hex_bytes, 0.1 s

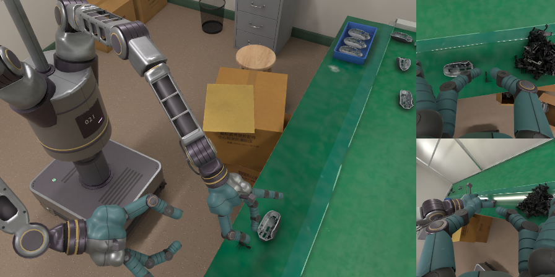R -114 898 433, 88 40 25, -6 62 -79, 59, tips 0 -45 232, 37 164 206, 0 42 235, -37 164 206. L 120 1122 538, 45 82 -35, -61 0 -79, 23, tips 0 27 231, 37 -164 207, 0 -24 235, -37 -164 206. Camera 1254, -1 76 65, 100 2 0

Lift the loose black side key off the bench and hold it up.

7B584982B800800800B558008008008008008008008008008008008007BF7FD863800800800E36800800800800800800800800800800800800
